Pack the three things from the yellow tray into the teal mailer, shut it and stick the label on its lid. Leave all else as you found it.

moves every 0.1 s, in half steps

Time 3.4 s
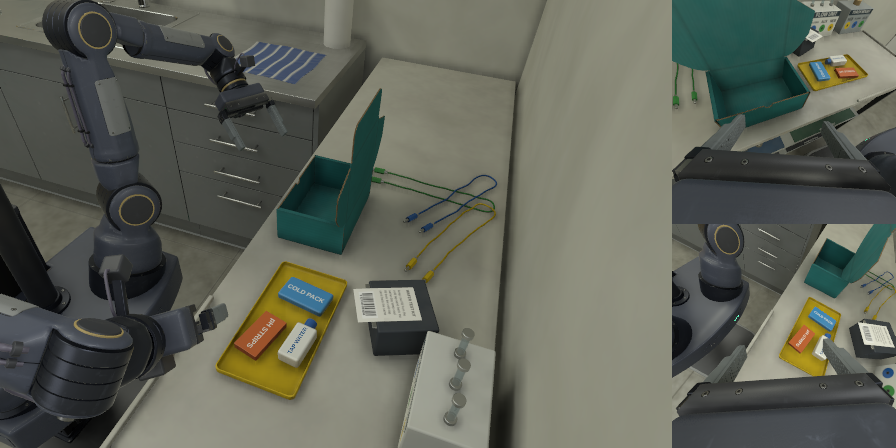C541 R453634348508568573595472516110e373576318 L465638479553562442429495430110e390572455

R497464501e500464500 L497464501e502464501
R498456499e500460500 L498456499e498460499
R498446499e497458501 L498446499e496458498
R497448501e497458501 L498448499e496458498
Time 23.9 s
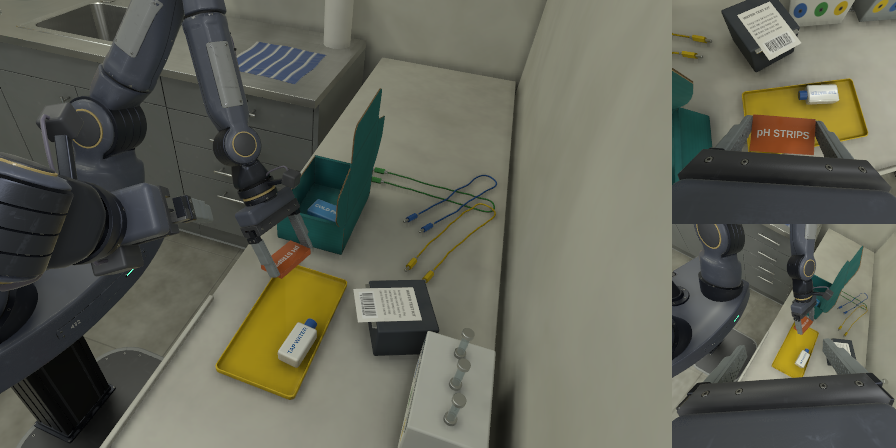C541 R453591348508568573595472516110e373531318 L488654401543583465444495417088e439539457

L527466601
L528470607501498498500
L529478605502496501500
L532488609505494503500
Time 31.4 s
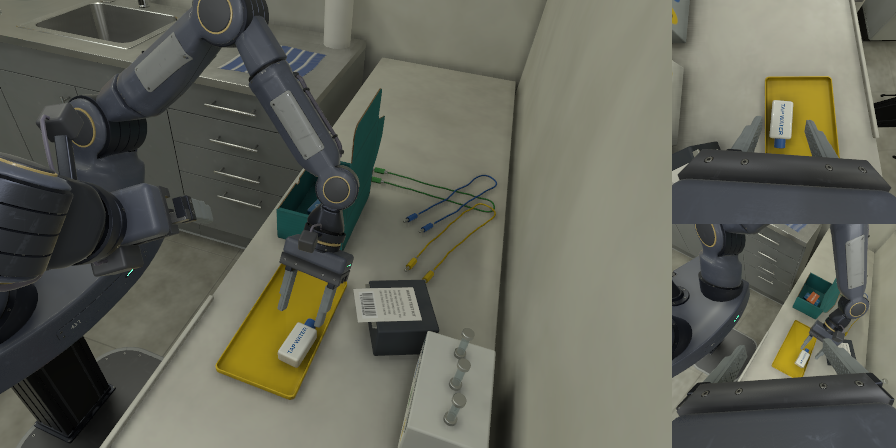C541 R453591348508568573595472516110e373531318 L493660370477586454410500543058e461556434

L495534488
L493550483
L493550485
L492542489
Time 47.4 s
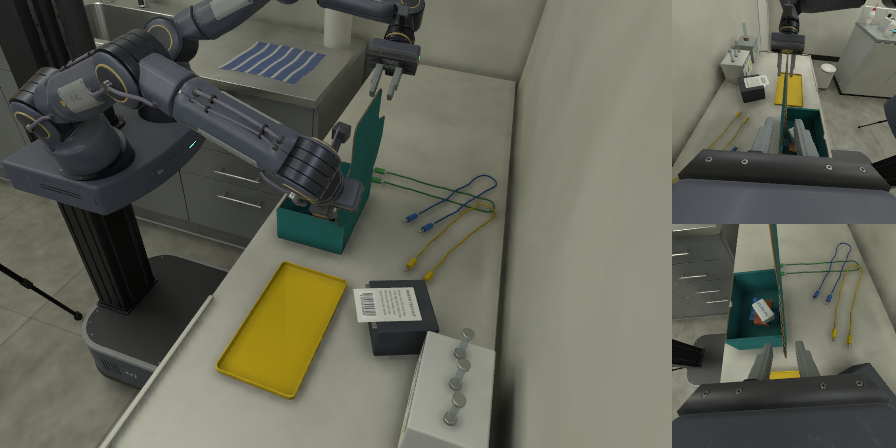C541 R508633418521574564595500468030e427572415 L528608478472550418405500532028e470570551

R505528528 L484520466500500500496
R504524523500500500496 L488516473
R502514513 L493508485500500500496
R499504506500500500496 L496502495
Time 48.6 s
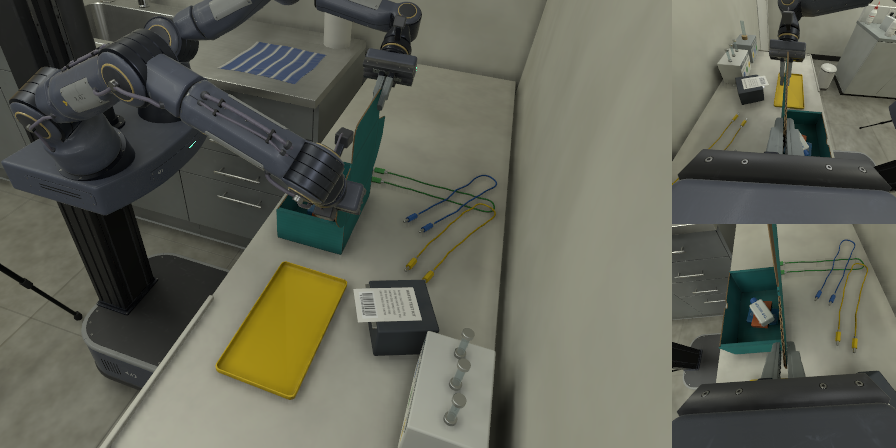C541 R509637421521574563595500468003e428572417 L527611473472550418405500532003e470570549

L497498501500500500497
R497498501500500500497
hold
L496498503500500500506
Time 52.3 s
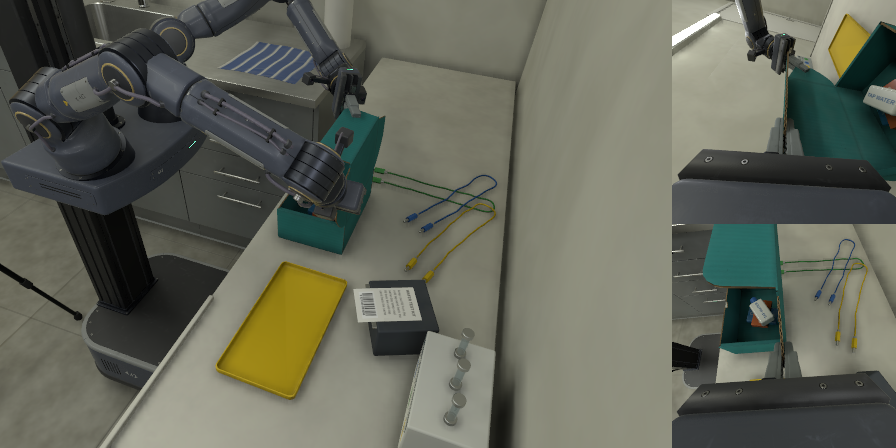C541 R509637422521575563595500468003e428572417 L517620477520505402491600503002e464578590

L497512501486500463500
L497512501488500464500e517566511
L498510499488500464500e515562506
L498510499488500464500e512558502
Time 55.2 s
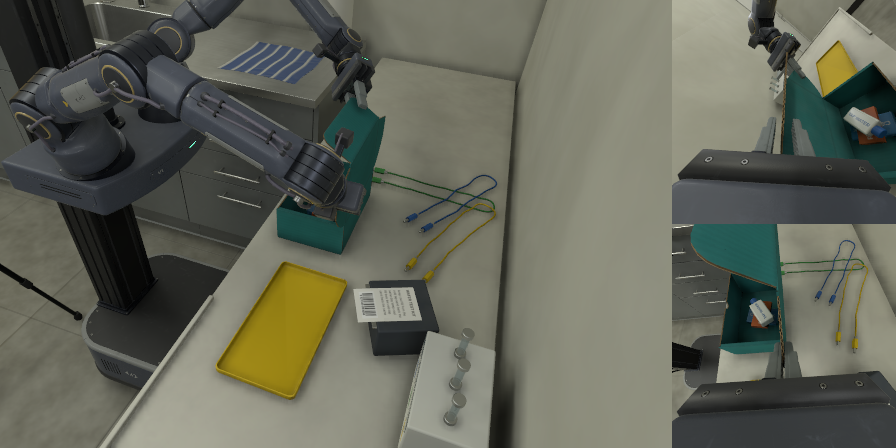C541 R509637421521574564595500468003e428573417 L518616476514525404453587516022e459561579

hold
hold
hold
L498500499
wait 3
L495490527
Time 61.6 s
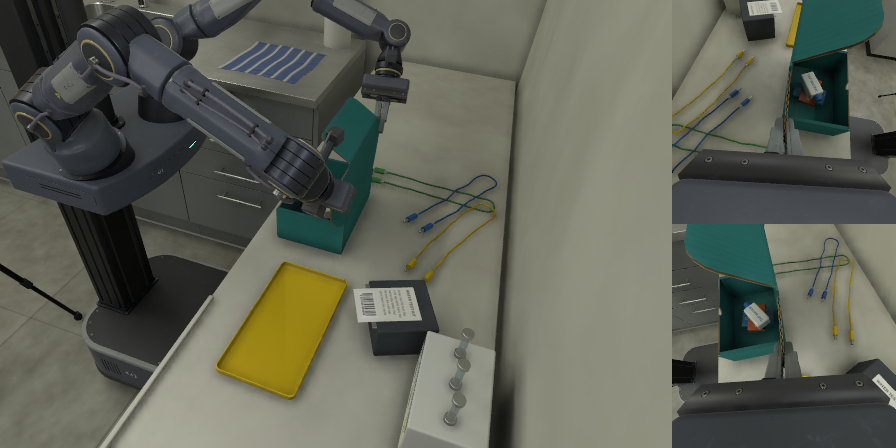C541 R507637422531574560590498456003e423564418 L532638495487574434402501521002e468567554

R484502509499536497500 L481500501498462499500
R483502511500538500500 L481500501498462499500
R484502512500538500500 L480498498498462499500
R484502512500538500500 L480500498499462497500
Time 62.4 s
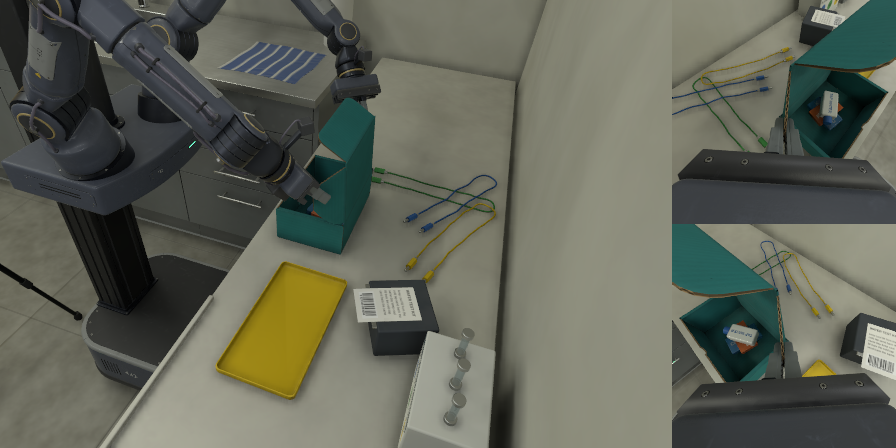C541 R502638427563572531548496412003e407546423 L524638494530572437408504461002e452548560

R491502516500538496500 L482500490497462496500
R490502518500536496500 L481500492496464495500
R492502514502526496500 L486500492497474496500
R495502509502518496500 L489500494496482498500
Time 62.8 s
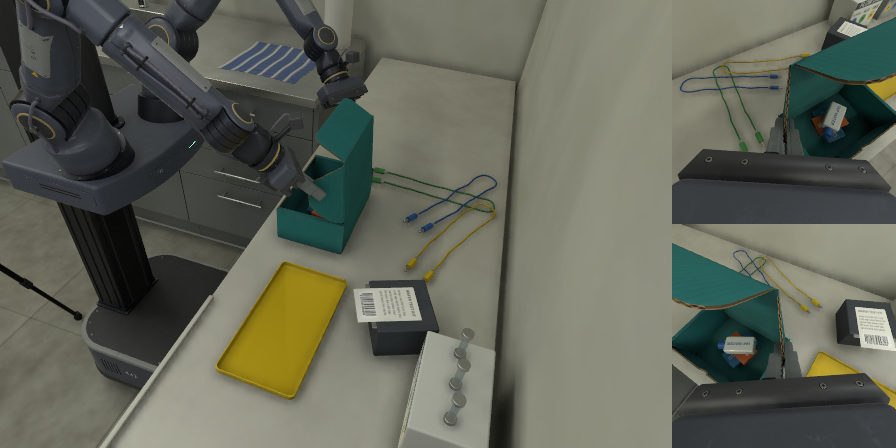C541 R500638430571569515525495403003e402543423 L521638493547569445421505439002e448545561

R496502507501516498500 L492500493496486498500
R494506511501514498500 L491500495498486499500
R493506512501518498500 L490500492496482498500
R492506511502524496500 L487502491495474497500
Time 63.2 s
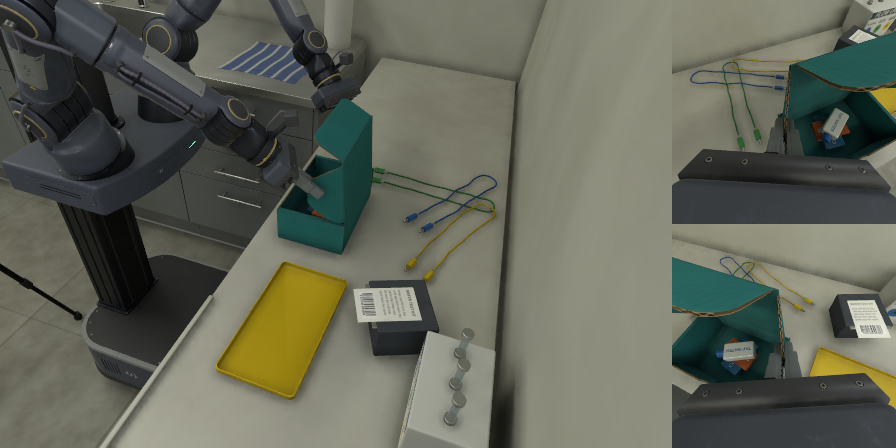C541 R499639432574567505511495401003e399547412 L520639492555567451430505429002e449546564

R494506515503530495500 L487502491495470497500
R495506518503534495500 L487502491493466496500
R496506520502536492500 L485504490493464496500
R495508518503534490500 L485504490492466493500
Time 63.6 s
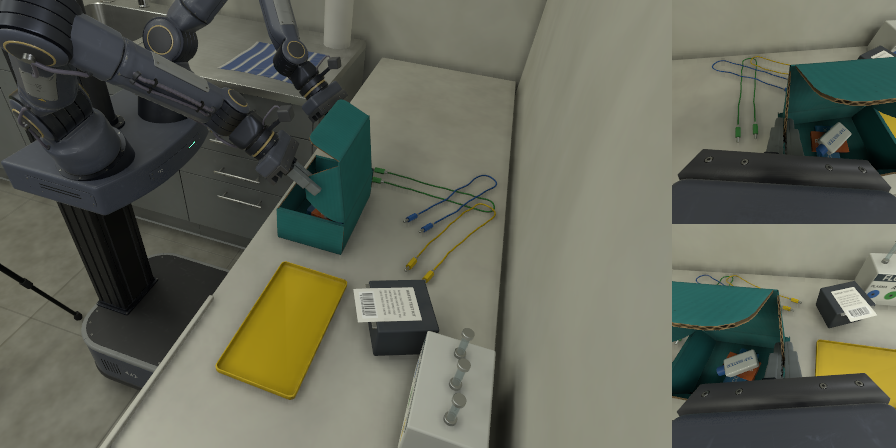C541 R498639435577563486484497401003e402554407 L517640490569563464452503413002e453550565

R493510517501532485500 L482506490491468488500
R490514518500530479500 L481510492488470484500
R489518517498526474500 L481514494486476479500
R486522513494516469500 L481520501486486472500
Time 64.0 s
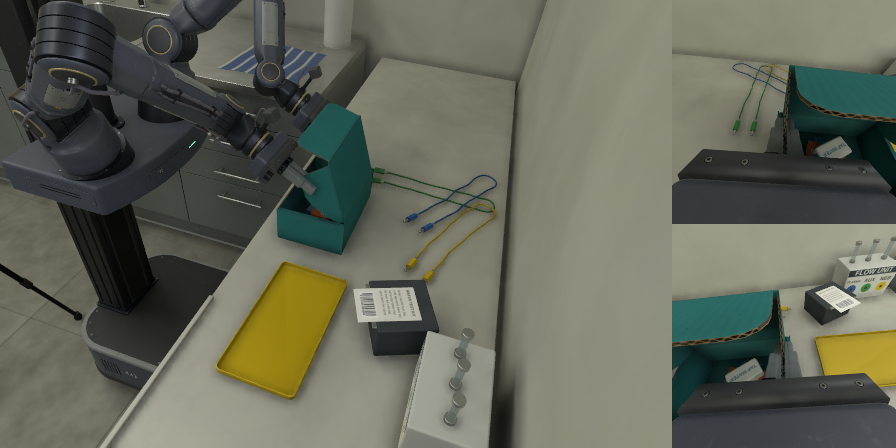C541 R496641438581551471466500406003e412561408 L513642488581552474470500405002e460556559

R484526509491506466500 L479522505486494467500
R483528507490502465500 L481524506488498464500
R483528507487500466500 L484526505488500464500
R485530506487498466500 L485526506490502465500e541578459
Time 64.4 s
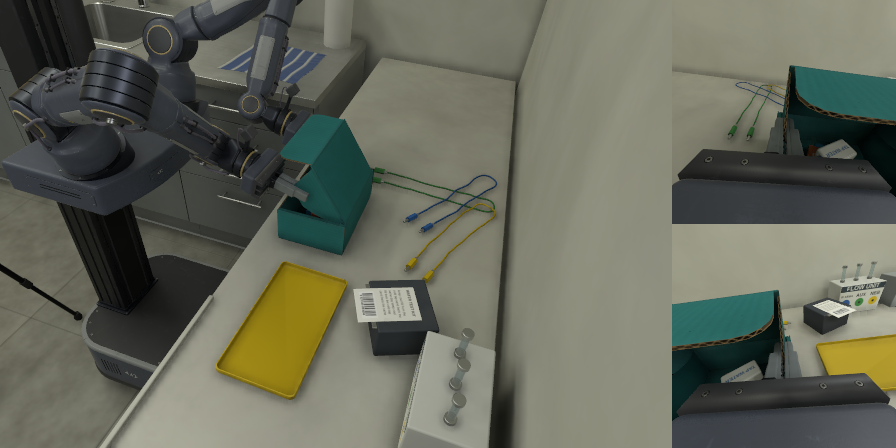C541 R493648440591523465464503407003e423576408 L509648489593523472471497404002e471571553

R487528507486498467500 L487526507491502466500
R490522506489498474500 L489520503492502473500
R493516505492498482500 L492514502494500481520
R495508504496498491500 L495506502497500489500
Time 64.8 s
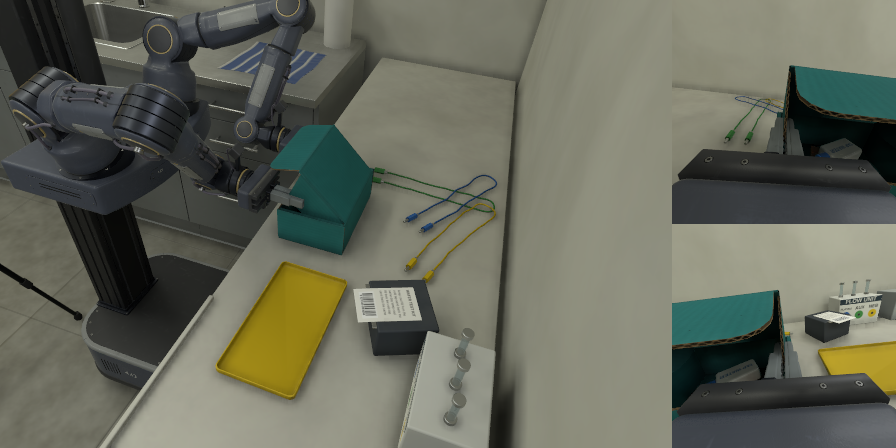C541 R491652440594504465465503406003e431590410 L508652490595504470470498405002e476585546

hold
L497498501
R499500502
hold
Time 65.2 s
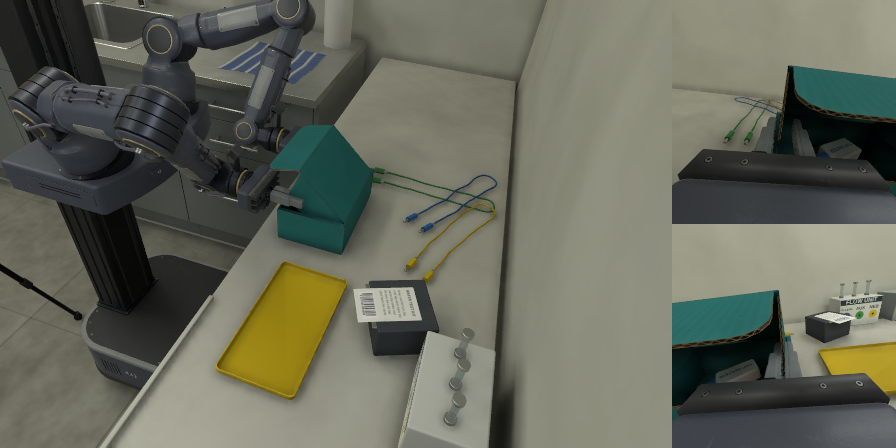C541 R491652440594504466466502406003e432590410 L507652490595503470470497405022e477587546

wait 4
L501498503
hold
hold
L495498502
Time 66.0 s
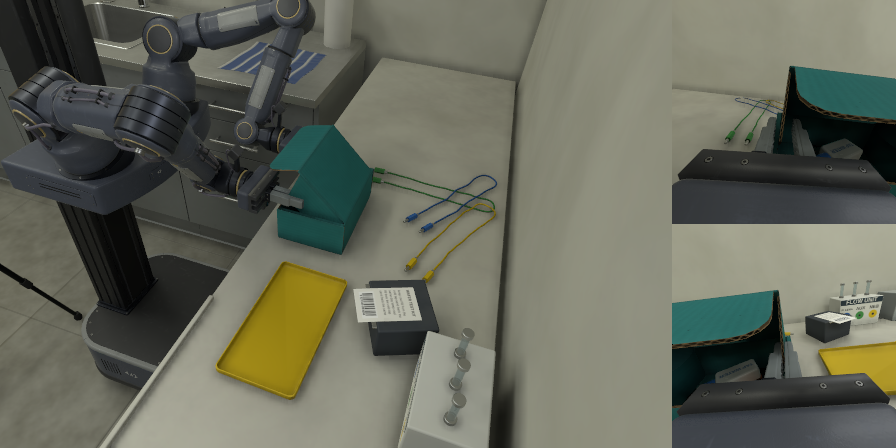C541 R491652440594504466466502406003e432590410 L508652490595503470470498405022e477586546

L473498508
L448496515502500501500
L440496517505504503500
L446496516509510505500e495486497
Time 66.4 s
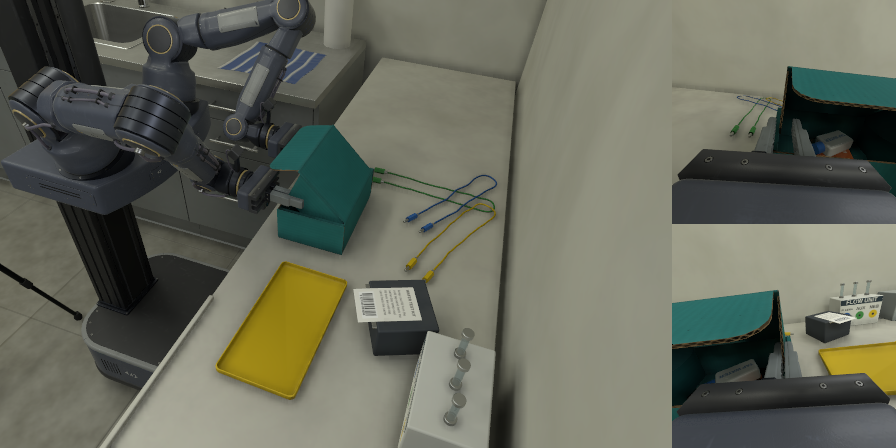C541 R491652440594504466466502406003e432590410 L499652493595505469469499405022e477587546

L455492512514516508500
L461486508517520511500
L466478509520522513500
L466470509524526515500
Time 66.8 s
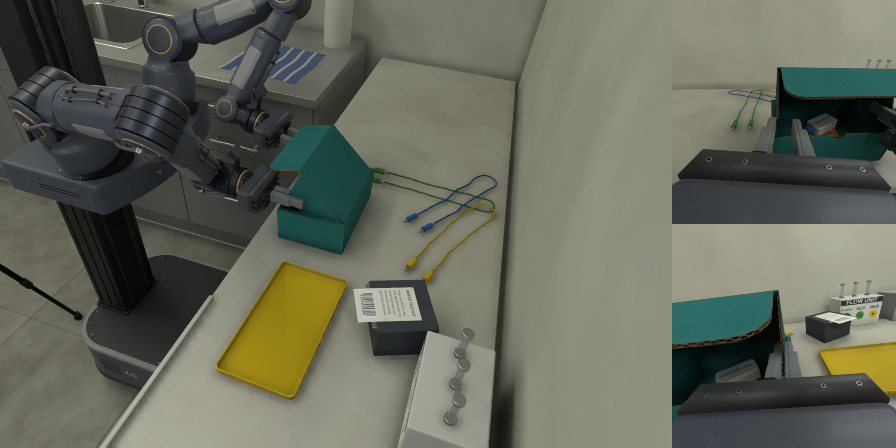C541 R491652440594504466466502406003e432590410 L491649495589517457455507411022e473575550

L468462505523526517500
L471458503521526516500
L479458497520526518500
L483456493520526518500
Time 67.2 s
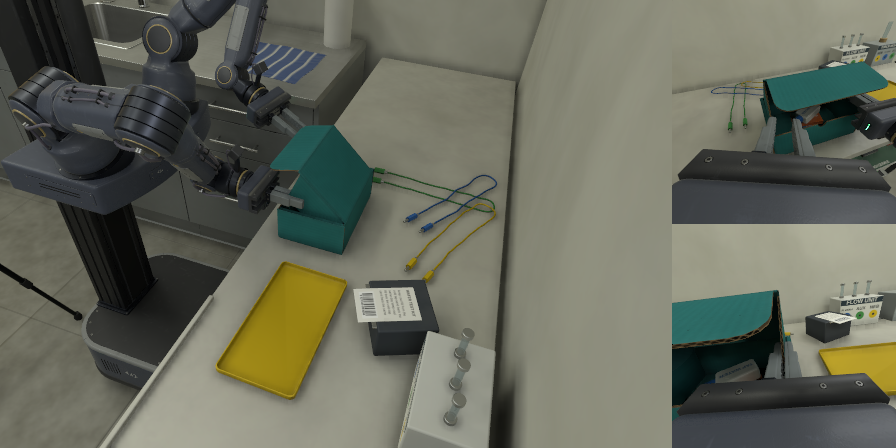C541 R491652440594504466466502406003e432590410 L485641495576535445438514423022e456551562

L489456487518526517500
L493458483518526517500
L497460476518526517500
L500464470518528517500
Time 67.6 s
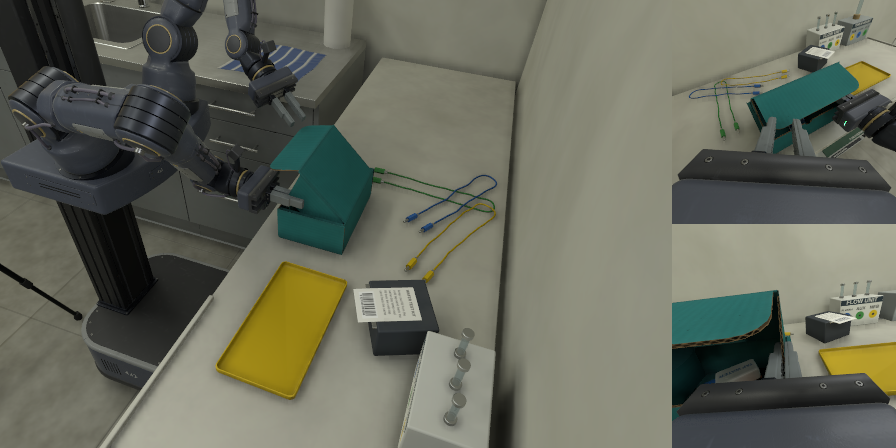C541 R491652440594504466466502406003e432590410 L484631492559551438422515439022e434537571

L507472467517528519500
L511476463517528519500
L513482459517530519500
L516488459517530519500
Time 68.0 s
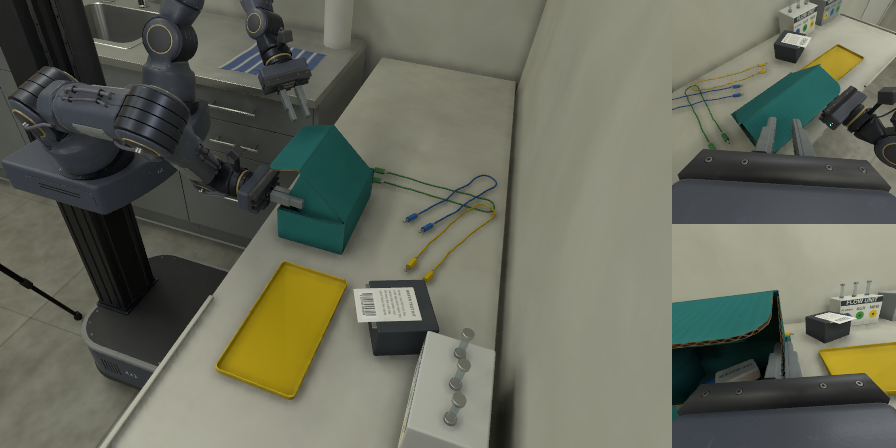C541 R491652440594504466466502406003e432590410 L487626483537566435409511459022e433537573

L518496459515530518500
L517502457514530517540
L517506461514528517540
L515508465514530517540
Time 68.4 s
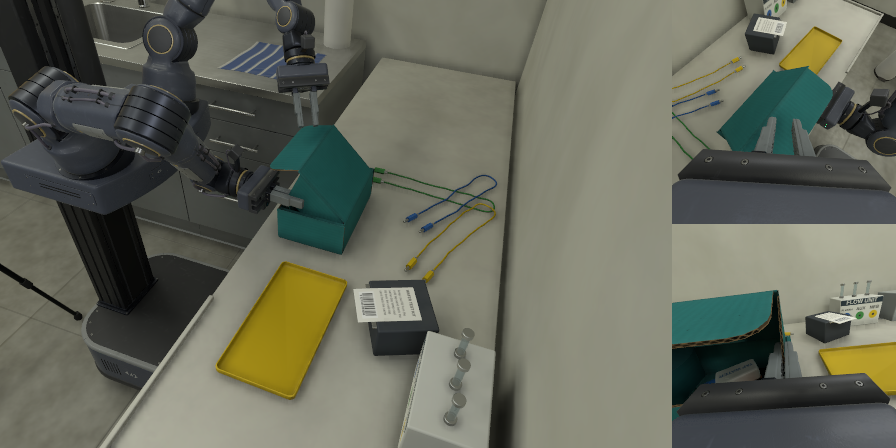C541 R491652440594504466466502406003e432590410 L491626475514577438402502480026e445543569

L512512470513530514540e561546472
L510514474511528513540
L511514476511528513540
L509514480513528514540
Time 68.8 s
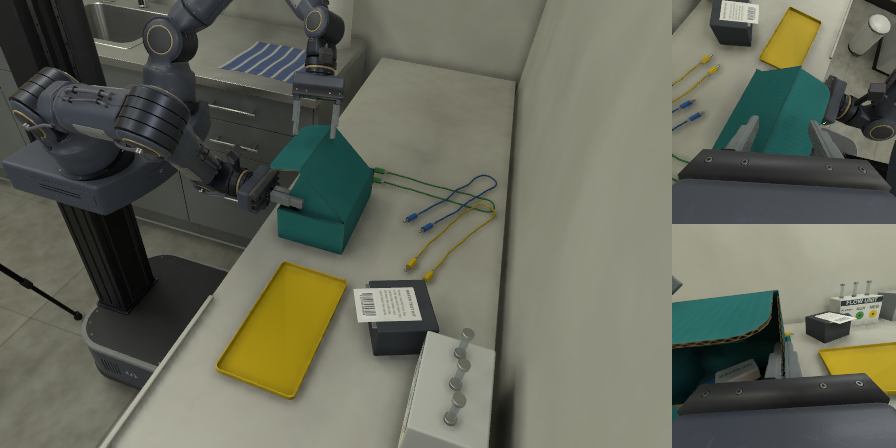C541 R491652440594504466466502406003e432590410 L494629468492583444400492503078e457553562

L504514484511528513500
L502514488509526512500
L503512490509524512500
L502510492509522509500
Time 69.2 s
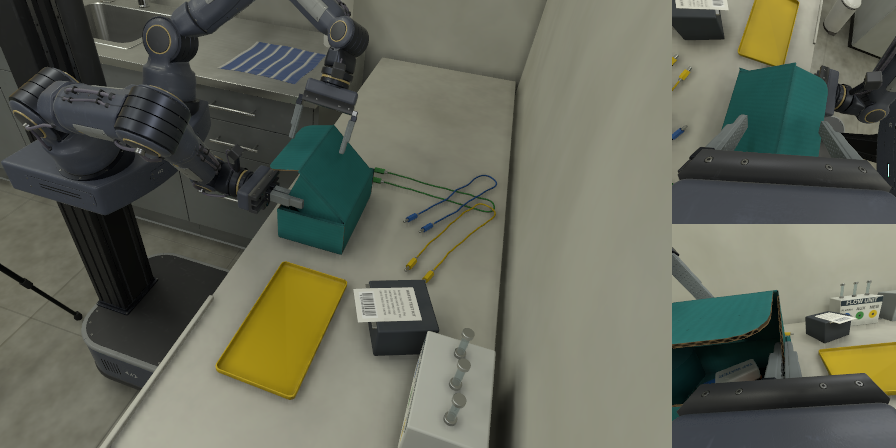C541 R491652440594504466466502406003e432590410 L496632465473585455404481521103e465562552

L499508493508520507500
L497506496506516506500
L498502499504510505500
hold
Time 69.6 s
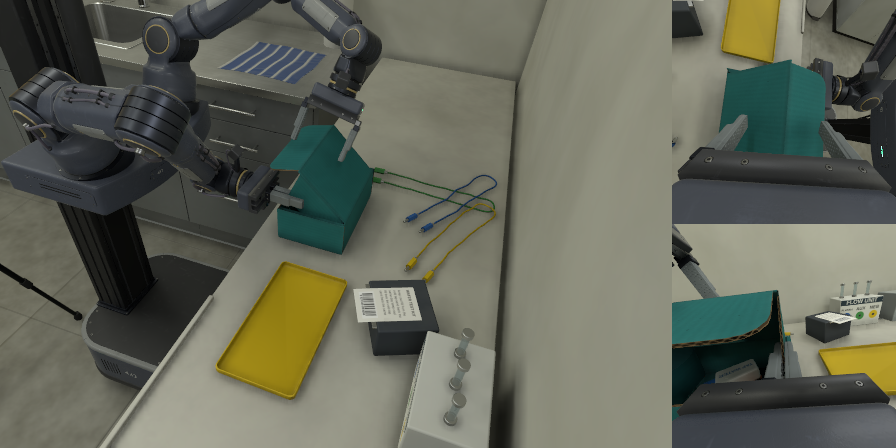C541 R491652440594504466466502406003e432590410 L496634464465586462408476531103e468567546

hold
hold
hold
L497512501
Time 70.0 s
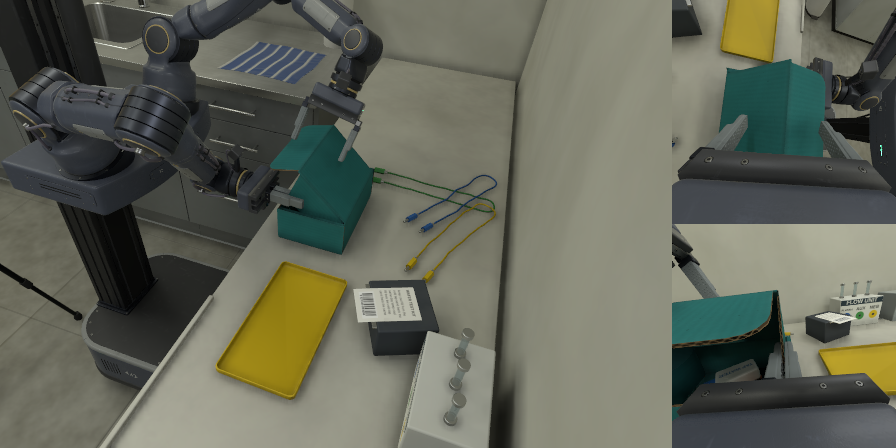C541 R491652440594504466466502406003e432590410 L496634464464586463408476532103e468567546

R500500500500502500520 L496526503
L501530503
L504526500
L508522498
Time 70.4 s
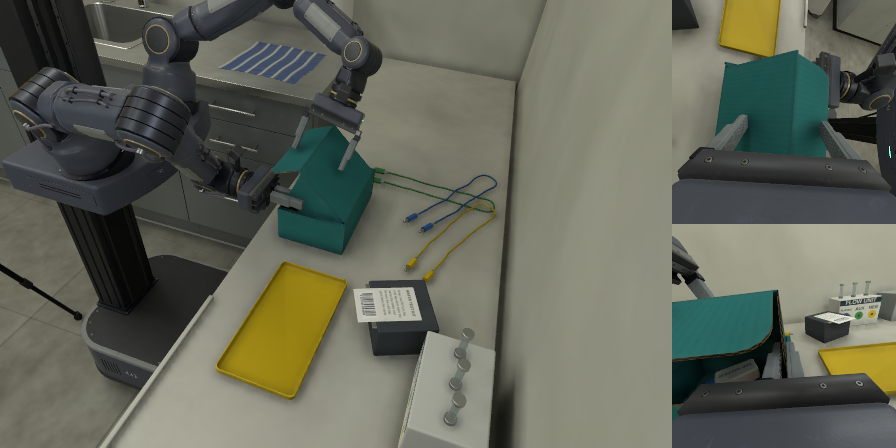C541 R491652440594504465465502406007e432591410 L496639464464586463408476532103e469570545

R494498503 L508518498500500500497
R472496510 L507514499499500497500
R448496520 L504512500498500495494
R429496525 L502510501498500495500
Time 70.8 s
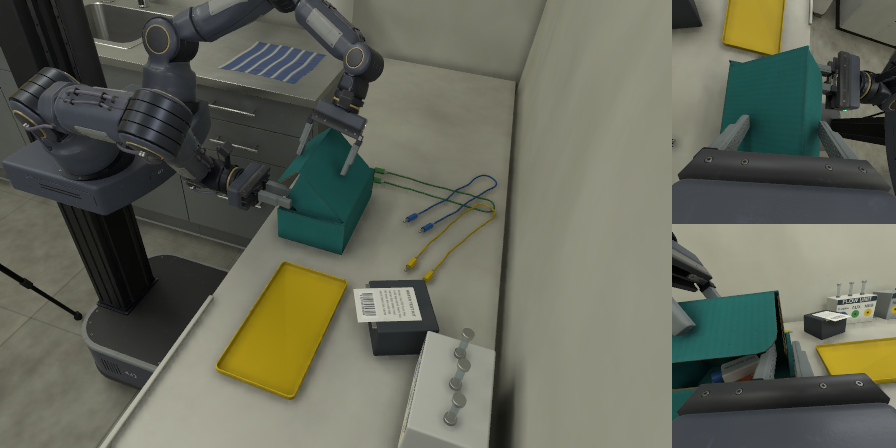C541 R483652443594504465465502406023e432592411 L498643464466586462408478532098e470571545

R428496527498498499500 L500510500498500492494
R445496518490492501500 L500510500497500489500
R468494505482488504500 L500510500497500489493e500500512
R482488490476482503500 L502510501497500489500
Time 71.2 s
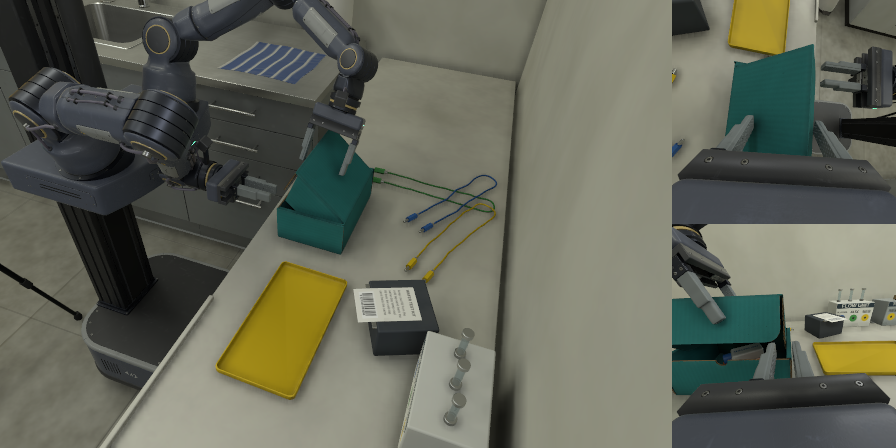C541 R473651446596503472472493404023e434593412 L499645464473587460407486533086e470570547

R491484479473480503503 L500510500495500488492
R499482465472478505500 L503510499496500486500
R505480457471478507500e458422489 L500512500495500484497
R512482449470480504500e459424491 L497516501494500481500
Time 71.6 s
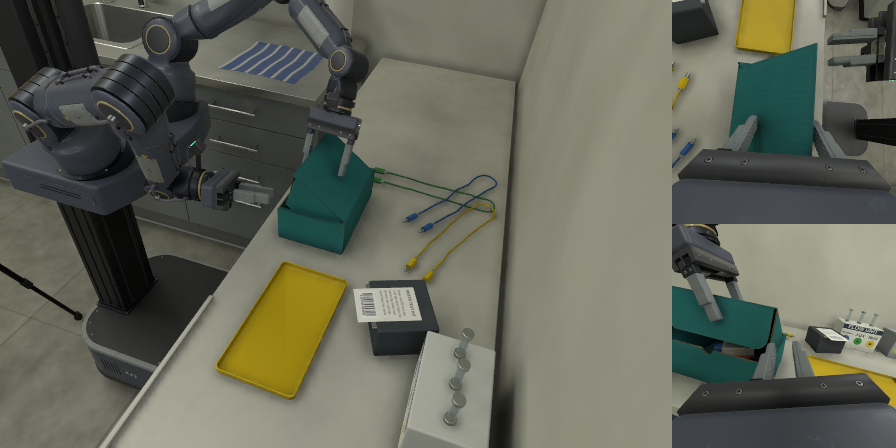C541 R474647438599502487488472405026e427579410 L499647463482588456406497533076e469568550

R517482448470480504500 L495518502493500480500
R522484444472480505500 L492518502494500478500
R526486444472480505500 L491520504494500478506
R529490443470480504500 L491518504494500481500
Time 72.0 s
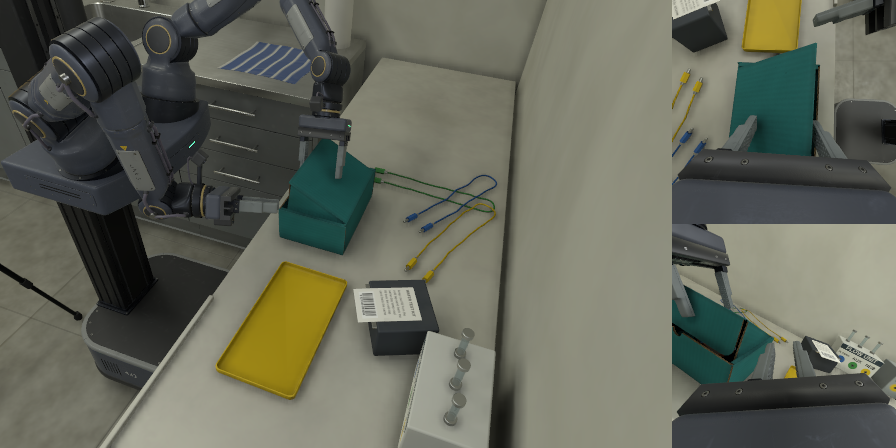C541 R479644425600504502504451413026e417566408 L498651464497587451406514532076e466564553

R532492447470478504500 L488516505496500486513
R536494447470478504500e485478506 L483512507499500497500
R539496449470480504500 L480506507502502505511
R543498451469480503500 L477508508503502511500
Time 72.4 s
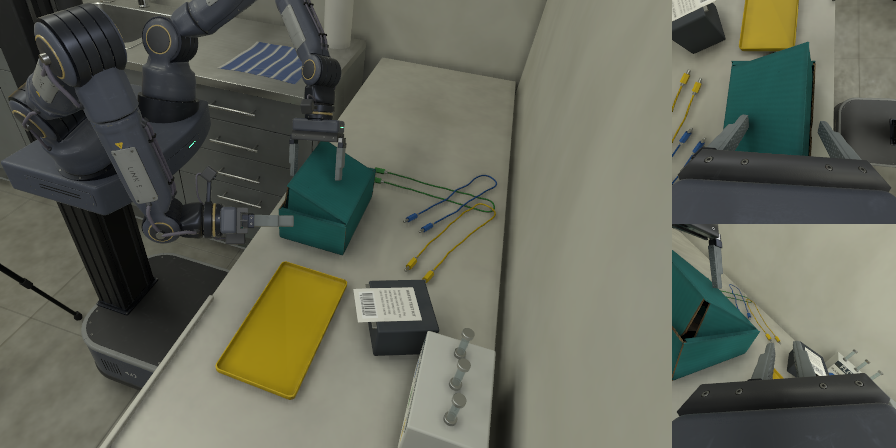C541 R488644414598510517519433428026e414562409 L495653465498587451407517532101e465562554

R542498452470480502500 L480508507504500514508
R539500453471482503500 L480512507506500515500
R542502452470482504500 L483516507505500512500
R540502456470482504500e520518504 L485518506504500509500
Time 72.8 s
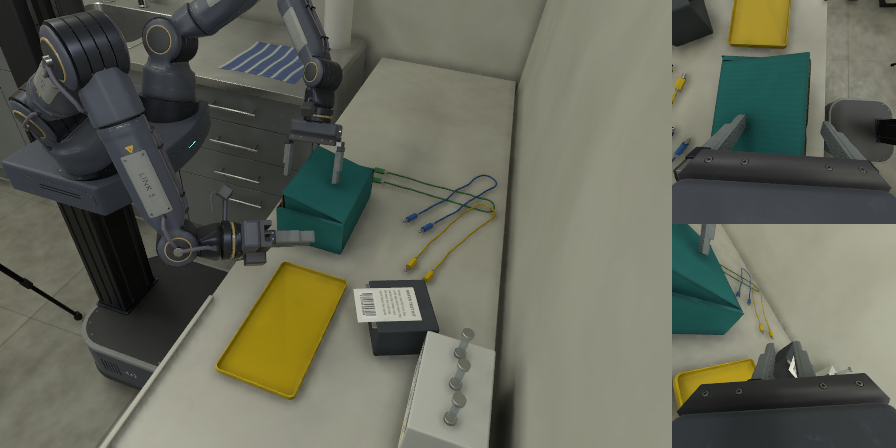C541 R496644404595516527529421446026e415563408 L493655466493588453406510533109e466563554

R540502456470482502500e523522504 L489520503
R539500453470480502500e522526501 L494520503
R535500453470482502500 L495518502
R533500452469482503500 L495514502
